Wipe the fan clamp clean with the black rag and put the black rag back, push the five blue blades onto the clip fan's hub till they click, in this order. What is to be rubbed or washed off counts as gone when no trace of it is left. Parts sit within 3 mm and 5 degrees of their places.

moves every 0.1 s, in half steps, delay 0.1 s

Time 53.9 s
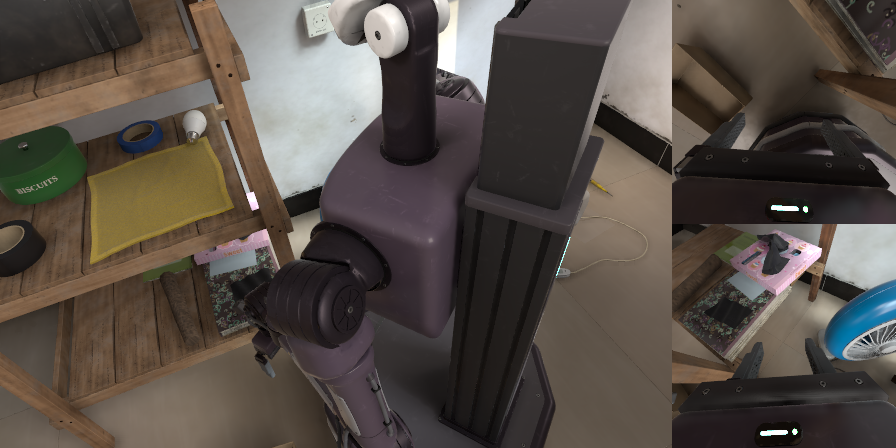C546 R463724454439571536551500586060e542649495 L437748383500600500553500585110e492691311

hold
hold
hold
R502498499
B499499500
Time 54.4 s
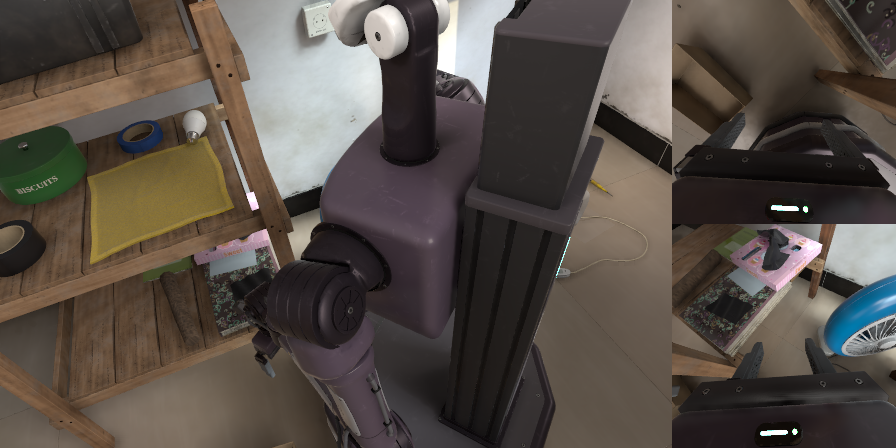C546 R464724454439571536551500586060e542649494 L437748383500600500553500585110e492692311

B495495500
B489490500
B482483500
B475477501
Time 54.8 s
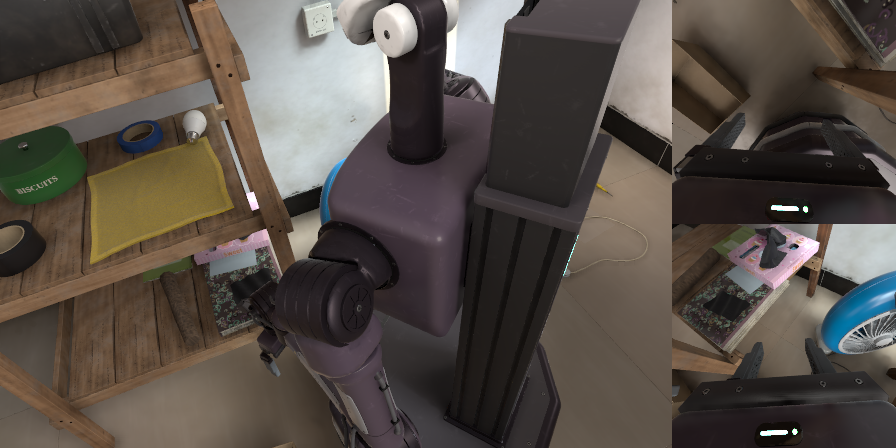C546 R470724455439571536550500586060e549649496 L443748384500600500553500585110e498692312

B470472501
B465468501
B461464501
B457460501
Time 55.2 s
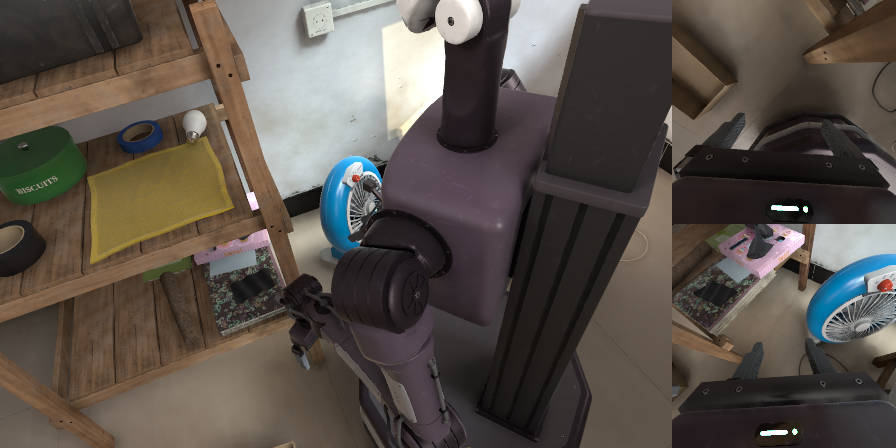C546 R490724458439571535550500587060e568649499 L463748387500600500553500585110e518692316

B454458500
B452456500
B451455501
B450454502
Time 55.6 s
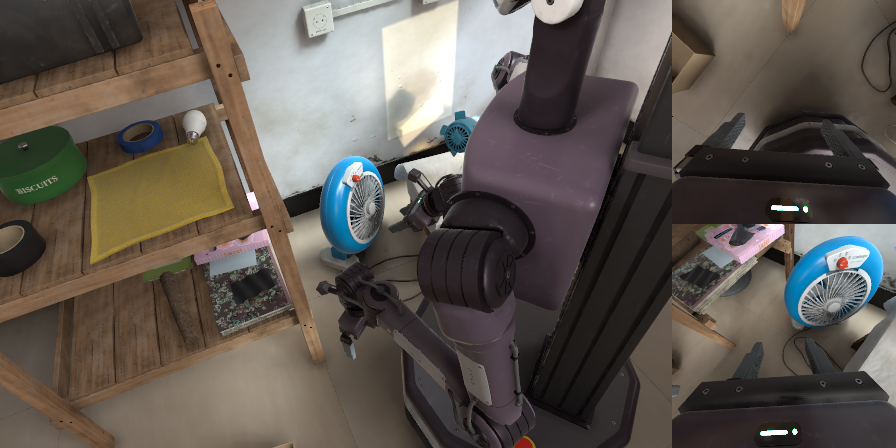C546 R519724464439571535550500587060e597649505 L492748393500600500553500585110e547692321

B450454501
B452456501
B455458501
B458461501
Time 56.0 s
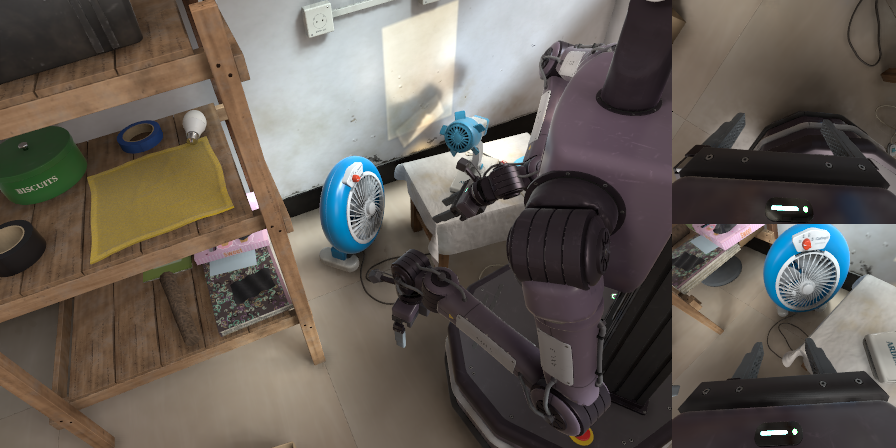C546 R544724468439571535550500587060e619649509 L517748397500600500552500585110e569692325

B461464500
B465468500
B471473501
B477479501
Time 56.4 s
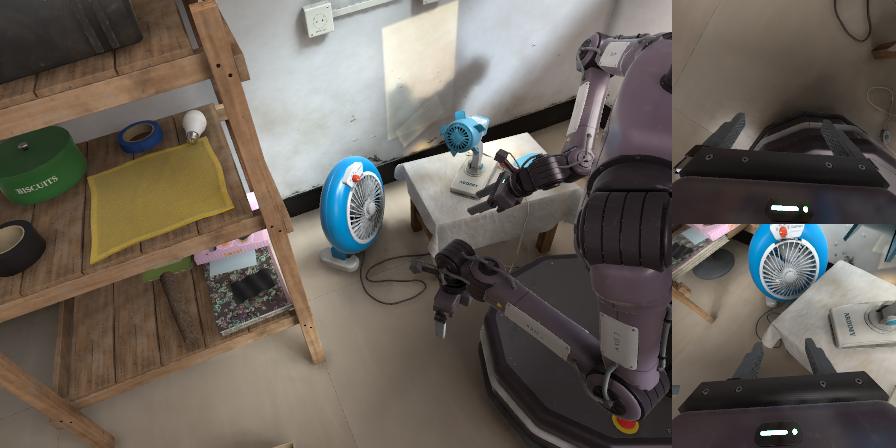C546 R568724473439571535550500587060e646649515 L542748402500600500552500585110e597692331

B483484501
B489490500
B495496500
hold
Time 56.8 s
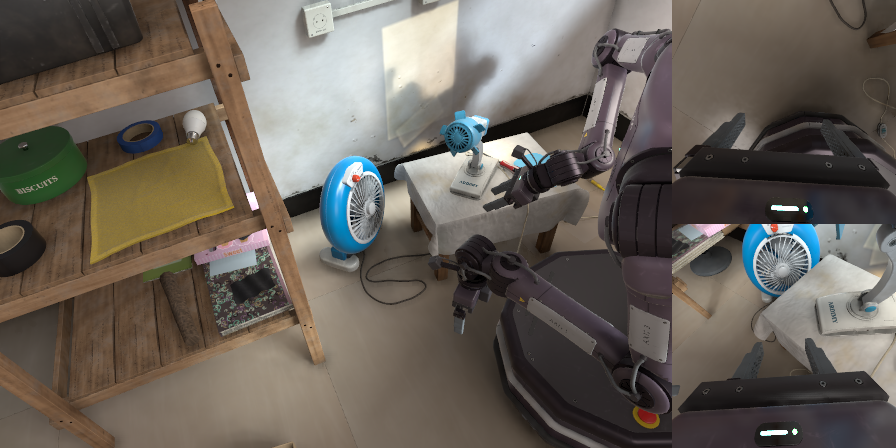C546 R575724474439571535549500587060e653649516 L549748403500600500552500585110e604692332

hold
hold
hold
R507500508496506505540
